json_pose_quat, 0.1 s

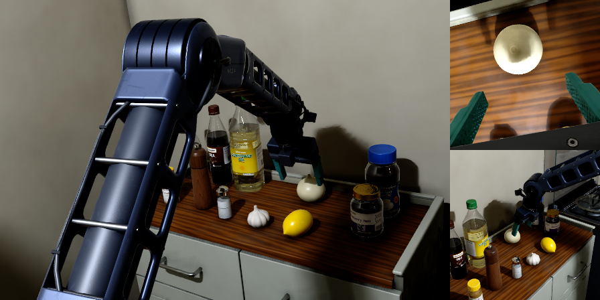R 671 689 91, 24 24 -94, 71 -70 0, 92. Camera 320 -448 643, 14 92 -36, 98 -19 -11
{"arm": {"position": [0.671, 0.689, 0.091], "rotation": [0.067, -0.909, -0.379, -0.160], "gripper": 0.092}}

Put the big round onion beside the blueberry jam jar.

{"arm": {"position": [0.673, 0.694, 0.092], "rotation": [0.066, -0.909, -0.378, -0.162]}}
